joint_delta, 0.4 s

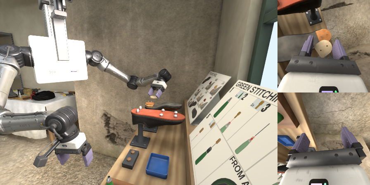R joints 47 18 -53 77 51 -90 95, 576 -95 101, 2 14 -99, -79 -61 -10, 94. L joints 23 50 -1 85 95 -105 102, 477 448 244, 2 -69 -72, -100 -3 0, 57. Torso joints 394. Base. Camera 1036 -186 456, -73 64 -23, 66 75 0

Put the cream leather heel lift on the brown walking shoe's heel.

L567516368502553493443490 B500500500
